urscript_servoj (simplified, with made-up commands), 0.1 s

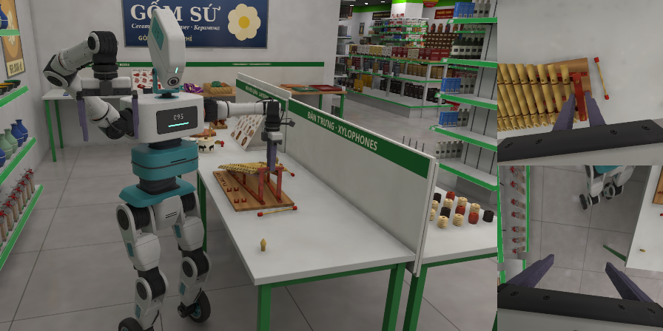R joints -17 138 27 70 -47 106 -145, 420 -429 447, 0 0 -100, 50 87 0, 128. L joints 88 66 -78 116 94 -100 -69, 398 305 180, 0 0 -100, 87 -49 0, 25. Torso joints 384. Base. Camera 1503 -956 739, -67 68 -31, 71 71 2
right: servoj([-0.2883, 2.4081, 0.4681, 1.2261, -0.8129, 1.8473, -2.5258])
right: rq_move(0)
left: servoj([1.5392, 1.1572, -1.3646, 2.0214, 1.6370, -1.7399, -1.2116])
left: rq_move(205)
set_torso([0.384])
set_base([0.000, 0.000, 0.0000])

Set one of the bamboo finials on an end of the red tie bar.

left: servoj([1.5409, 1.1572, -1.3627, 2.0215, 1.6386, -1.7420, -1.2113])
left: rq_move(191)
set_base([0.000, 0.000, 0.0001])
